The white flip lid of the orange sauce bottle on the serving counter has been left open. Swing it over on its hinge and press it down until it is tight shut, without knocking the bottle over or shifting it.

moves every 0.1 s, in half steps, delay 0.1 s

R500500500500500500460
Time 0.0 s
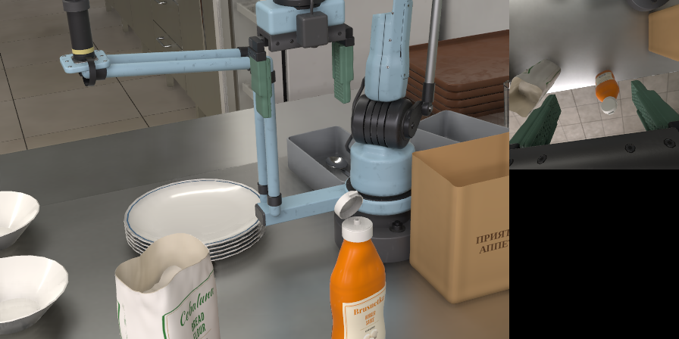C527 R508603493500600500594500534094

R501502497500506500460
R504504495500514500460
R507508489500528500500
R510512482500544500500
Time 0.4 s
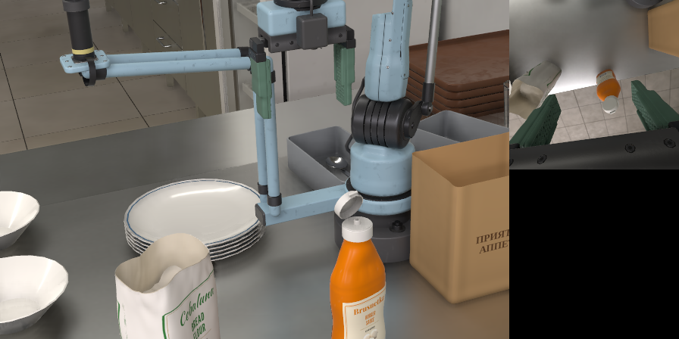C527 R508603492500600500597500525085

R512516477500560500460
R512520474500570500460
R512522474500572500460
R513524476499572498460
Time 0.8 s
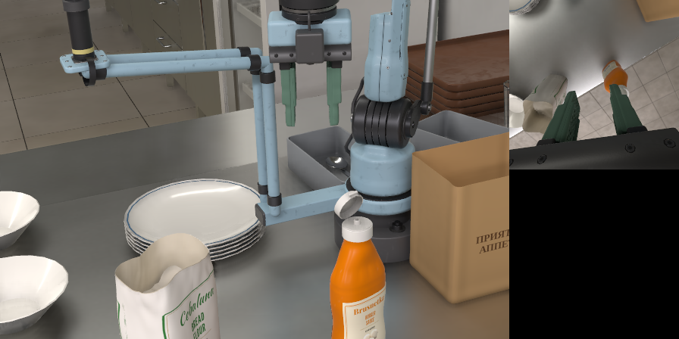C527 R510606487500600500599500488034

R513524476499572498500
R512526477500572500500
R509526480500568500500
R509526483500562500500
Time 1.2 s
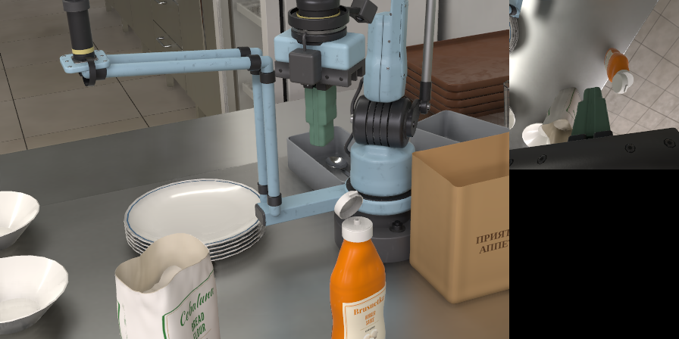C527 R513612482500600500579500439000

R507520489500550500500
R505514492500534500500
R502506496500518500500
hold
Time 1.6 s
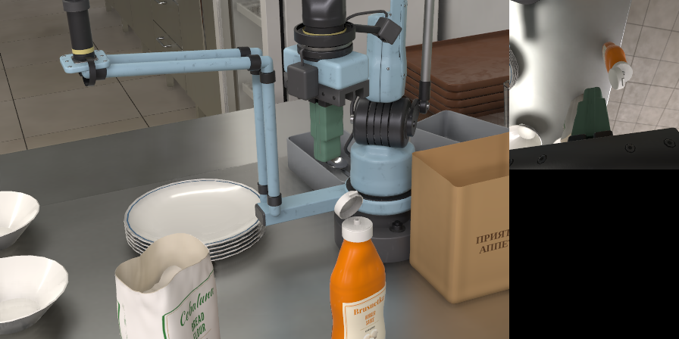C527 R514615481500600500561500421000

hold
R500504500
R502518499
R504536495
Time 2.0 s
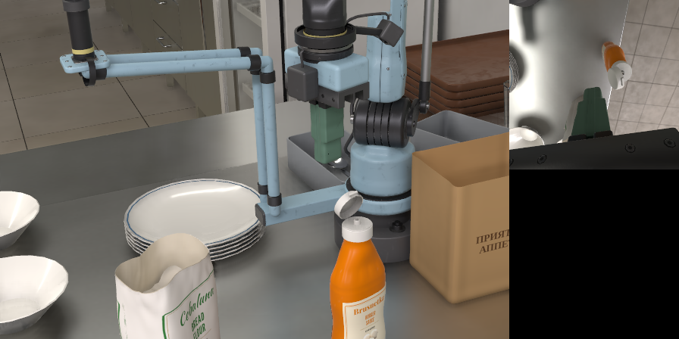C527 R514616481500600500560500420000

R510546489
R514548485
R515534479
R518520475
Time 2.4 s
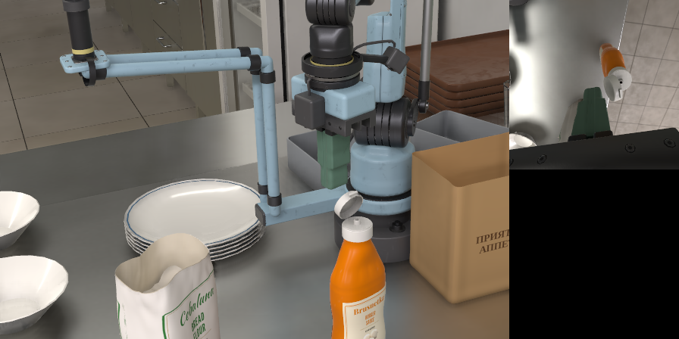C527 R517625478500600500560500420000

R519508473
R522504470
R522504470
R521508473
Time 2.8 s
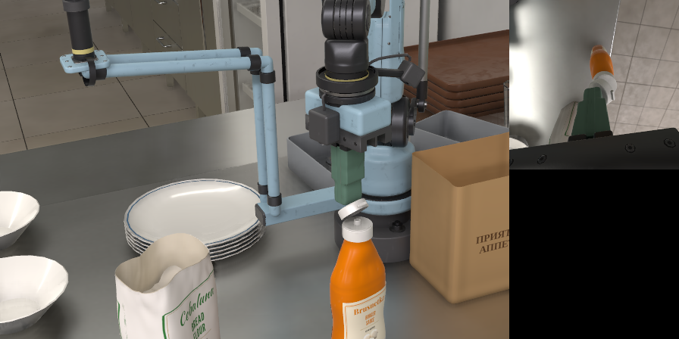C527 R520626473500600500560500420000

R517514478
R512518486
R507518491
R502520496
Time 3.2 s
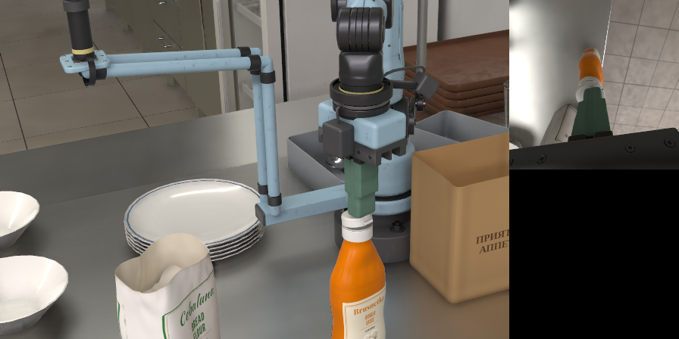C527 R523629469500600500560500420000

R500520500
R498524501
hold
hold
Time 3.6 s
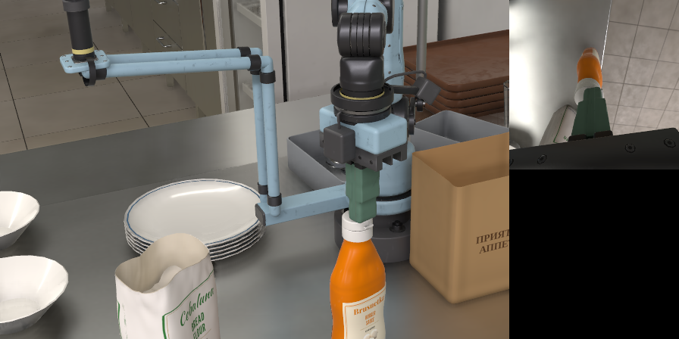C527 R523630469500600500560500420000

hold
R500504500
R500486500500500500540
R500458500500500500540
R498430501500500500540
R498416501500500500540
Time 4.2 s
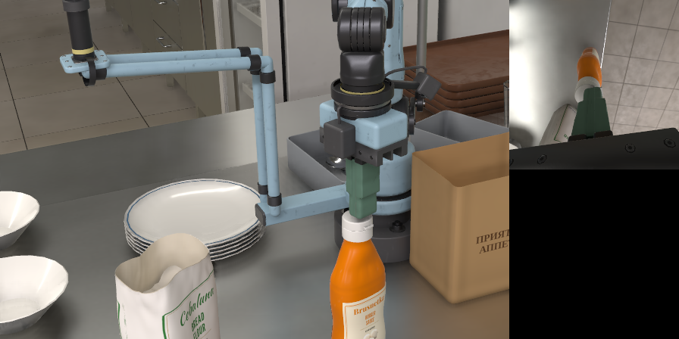C527 R523625469500600500560500420000

R500412500500500500540
R500426500500500500540
R500444500500500500540
R500470500500500500540
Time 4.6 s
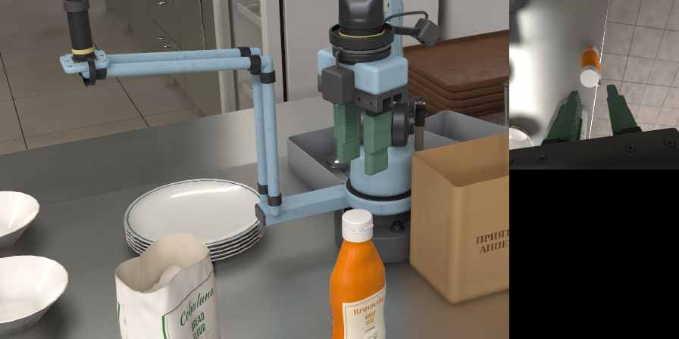C527 R523609469500600500560500420049

R500488500500500500538
hold
hold
hold
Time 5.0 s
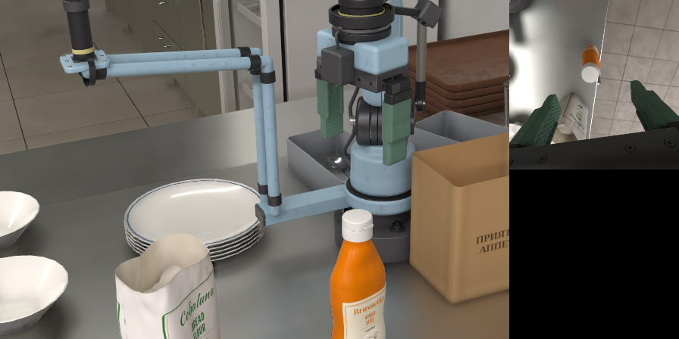C527 R523607469500600500560500420094

hold
hold
hold
hold
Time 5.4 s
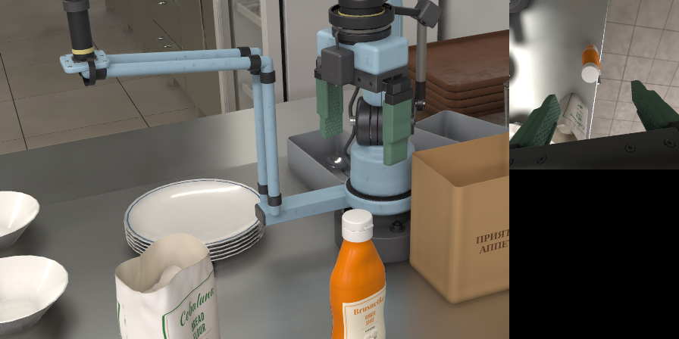C527 R523607469500600500560500420094

hold
hold
hold
hold
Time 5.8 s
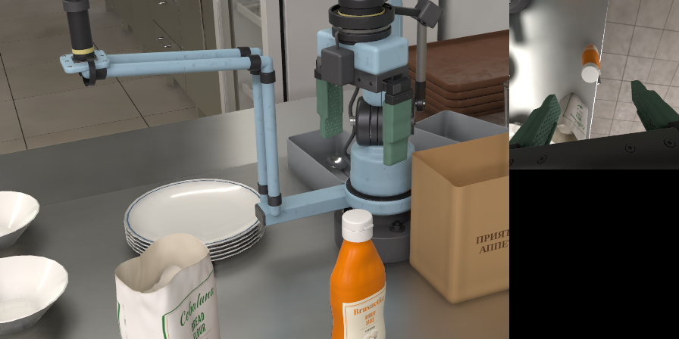C527 R523607469500600500560500420094

done
